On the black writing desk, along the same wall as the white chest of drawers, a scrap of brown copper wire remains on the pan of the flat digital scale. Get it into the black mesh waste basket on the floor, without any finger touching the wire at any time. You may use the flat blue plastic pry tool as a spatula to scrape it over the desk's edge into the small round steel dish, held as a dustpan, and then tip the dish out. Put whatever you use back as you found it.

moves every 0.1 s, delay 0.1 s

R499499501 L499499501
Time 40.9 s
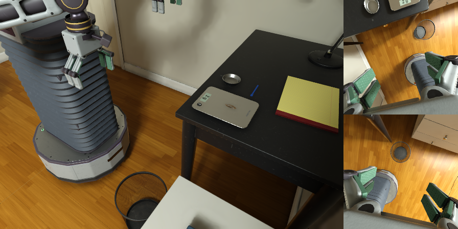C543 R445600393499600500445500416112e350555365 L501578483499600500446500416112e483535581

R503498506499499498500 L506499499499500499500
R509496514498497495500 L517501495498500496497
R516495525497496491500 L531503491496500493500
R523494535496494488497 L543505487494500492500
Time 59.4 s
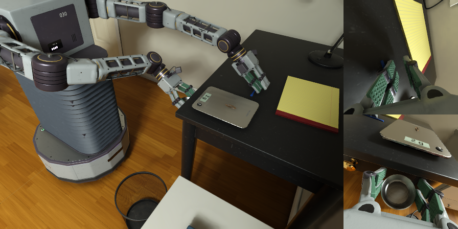C543 R524661439570556455445500416077e406603406 L601643446564564458554423465023e485600534

L497501501
L497498501
hold
hold
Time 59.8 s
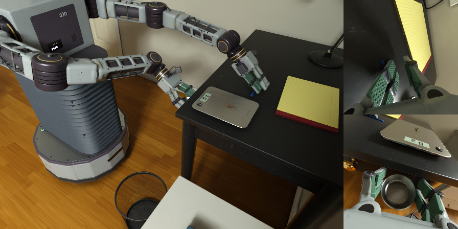C543 R524661439570556455445500416077e406603406 L601644446564564458554423465023e485601534

hold
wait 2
L489498506503500505500
L480499512507500510500
L476499516509500512500
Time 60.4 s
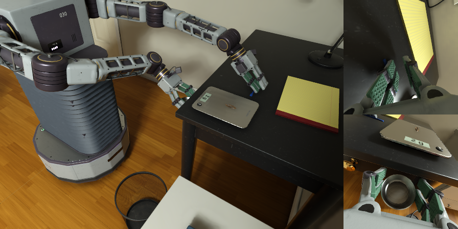C543 R524661439570556455445500416077e406603406 L598644448561569460558427463023e485600535

L474500516509501514500
L472500517510501515500
L471500518510500515500
L470501518511500516500
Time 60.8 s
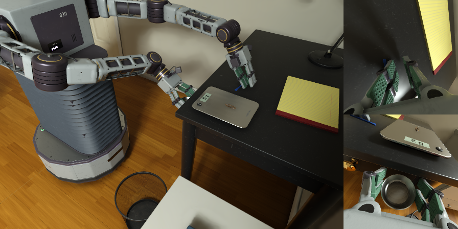C543 R524661439570556455445500416077e406603406 L588644455545584470570446453023e487596539

L471501518511500517500
L472502517510500516500
L472502517510500515500
L474502516510500514500e494495482
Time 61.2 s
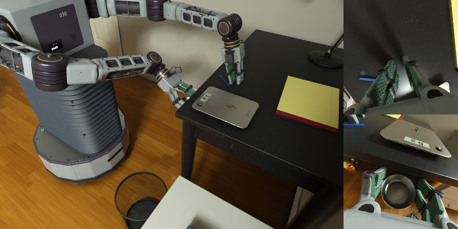C543 R524661439570556455445500416077e406603406 L576645462524596484580471447022e486594538

L478501514508500512500
L489496514506500508500
L499493516504500506500
L495493522504500506500
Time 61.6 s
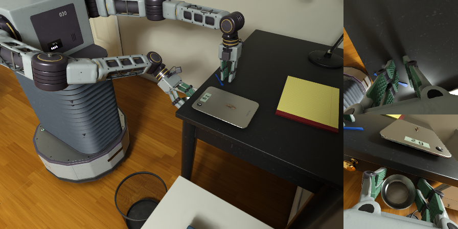C543 R524662439570556455445500416077e407602407 L570645469509599494583490445023e485592535

L487497525504500506500
L490498519503500504500
L494498507
hold
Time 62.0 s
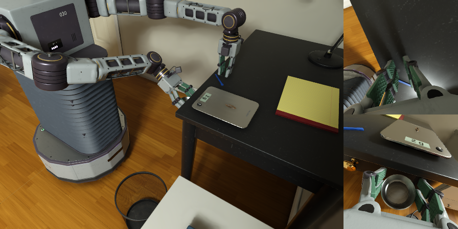C543 R524661439570556455445500416077e406602406 L568644477501600499583498445023e486592538

L498498500
hold
hold
hold
hold
